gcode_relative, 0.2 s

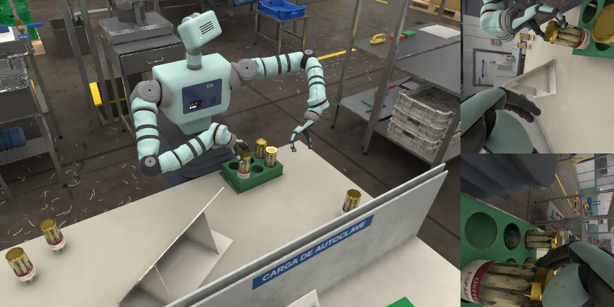R 315 86 154, 47 28 -84, -59 80 -6, 48, tips 13 9 105, 18 70 105, 4 69 105. L 459 272 233, 55 -16 -82, 14 98 -10, 64, tips 12 -1 104, 18 -78 106, 3 -78 105. Base. Camera 1311 -552 1088, -69 39 -61, 49 87 0

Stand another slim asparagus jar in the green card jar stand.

T1 G91 G1 X0.7 Y-4.8 Z-15.5 A2.5 B0.8 C0.0 S33.2
T2 G91 G1 X-0.2 Y-0.5 Z0.2 A0.0 B0.0 C0.0 S64.7
